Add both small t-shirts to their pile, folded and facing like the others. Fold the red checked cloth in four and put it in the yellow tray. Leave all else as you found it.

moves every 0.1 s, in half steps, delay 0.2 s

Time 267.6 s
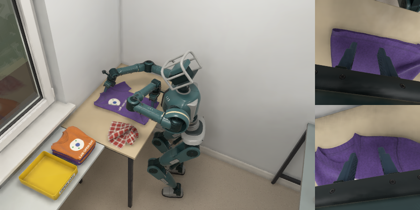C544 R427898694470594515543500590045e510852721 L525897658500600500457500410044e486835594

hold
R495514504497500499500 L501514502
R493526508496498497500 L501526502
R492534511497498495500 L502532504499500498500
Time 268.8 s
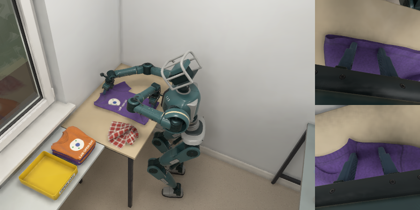C544 R424908697474596511542500591045e509856718 L525908660500600499457499410044e486840596

R498502501 L500502500
R498506501 L500504500
R498508501 L500506500
R498506501 L500506500
R498506501 L500506500
R498508501500500500493 L500506500500500500494
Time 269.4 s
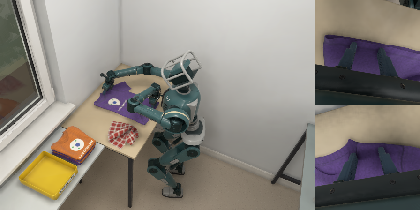C544 R424908697474596512542500591045e509856717 L525909659500600499457499410044e486840596

R499508498 L499504498
R499508498499500498492 L498504496500500500494
R498508496 L497506495
R498508496502500499495 L496504495500500500495
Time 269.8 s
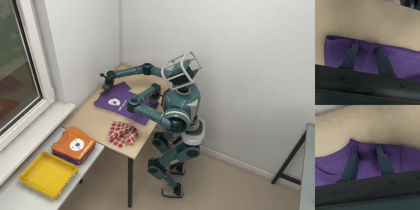C544 R424909697474596511542501591038e509856717 L525909659500600499457500410038e486841596

R498508496 L496504495
R498508496500500500495 L497506495500500500494
R498508496499500498500 L497506495
R498508496499500498495 L497504495498500501495
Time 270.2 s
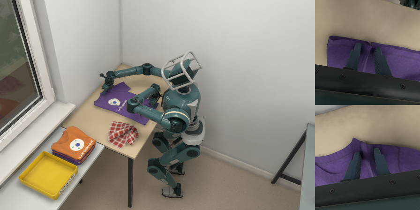C544 R423909696474596512542500591027e508856716 L525909659500600500457500410028e486841595

L497504493
R498508496502500499495 L497506495500500500495
R497508495 L496506495
R496508497500500500494 L496504495498500501494
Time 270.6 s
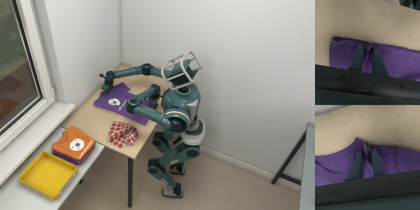C544 R423909695474596511542501591017e508856716 L525909658500600500457500410017e485840594

R497508495499500498494 L494504492498500501494
R497508493 L496506491
R497508493500500500500 L497506493
hold
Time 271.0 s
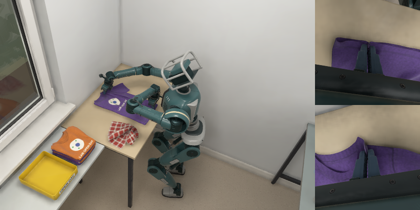C544 R422909694474596511542501591005e507856715 L524909657500600500457500410005e485840593

R500510500
hold
hold
R495486494496500500500 L496482491496500500500
R491462486494500501500 L492458484492500502500
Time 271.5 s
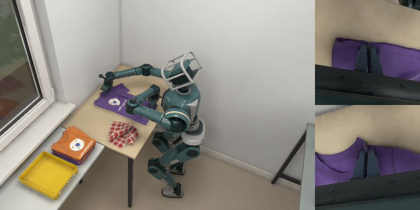C544 R422909693474596512542500591005e507856714 L524909656500600500457500410005e485840593

R490446483493500503500 L493444481493500503500
R489444481493500503500 L493444481493500503500
R488448479493500503500 L491448480493500503500
R487448477493500503500 L490450478493500503500
